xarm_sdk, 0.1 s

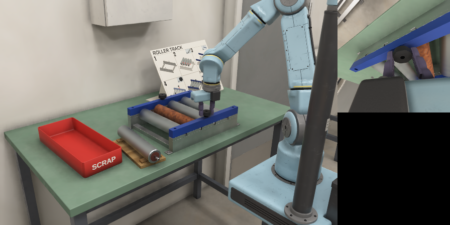R 400 78 111, 1 -1 -100, 31 95 -1, 34. Base. Camera -399 951 589, 71 -59 -38, -64 -77 -1
arm.set_servo_cartesian([399.7, 78.2, 110.9, -179.6, 0.8, 161.8])
arm.set_gripper_position(398)
base.move(0.0, 0.0, 0.0)

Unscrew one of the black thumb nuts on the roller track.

arm.set_servo_cartesian([400.6, 79.1, 109.8, -179.2, 0.7, 161.8])
arm.set_gripper_position(15)
base.move(0.0, -0.2, 0.0)
